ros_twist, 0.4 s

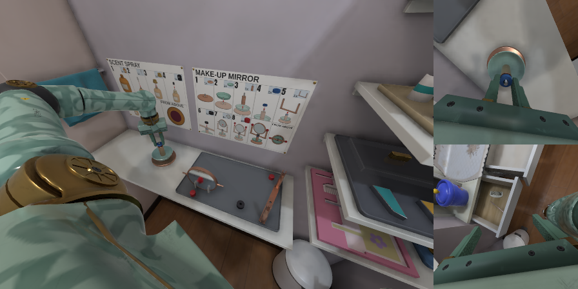R 261 -271 953, -4 -54 -84, -75 57 -33, 110. L 316 619 1007, 1 0 -100, -86 52 -1, 25. Base. Head 42 41. Camera 106 57 1456, 56 51 -65, 67 -74 0

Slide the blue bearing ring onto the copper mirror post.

right_twist: {linear: {x: 0.000, y: 0.000, z: 0.000}, angular: {x: 0.00, y: 0.00, z: 0.00}}
right_gripper: {position: 0.110}
left_twist: {linear: {x: -0.001, y: -0.001, z: -0.025}, angular: {x: 0.00, y: 0.00, z: 0.00}}
left_gripper: {position: 0.016}
cmd_vel: {linear: {x: 0.000, y: 0.000}, angular: {z: 0.000}}
head: {pan: 0.00, tilt: 0.00}
